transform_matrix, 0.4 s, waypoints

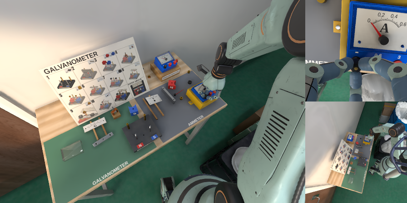R 425 -88 93, 0 0 -100, 6 -100 0, 10, tips 0 -13 146, 11 6 145, -12 6 145. Base. Camera 40 206 677, 53 -4 -85, -7 -100 0
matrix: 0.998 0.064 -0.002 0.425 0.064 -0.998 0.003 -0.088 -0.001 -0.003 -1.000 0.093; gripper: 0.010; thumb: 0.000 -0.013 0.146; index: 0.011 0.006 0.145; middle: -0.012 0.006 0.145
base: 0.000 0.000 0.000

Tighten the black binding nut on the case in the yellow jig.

matrix: 0.619 -0.785 0.002 0.425 -0.785 -0.619 0.004 -0.088 -0.002 -0.004 -1.000 0.091; gripper: 0.000; thumb: 0.000 -0.006 0.143; index: 0.003 0.002 0.141; middle: -0.005 0.000 0.141
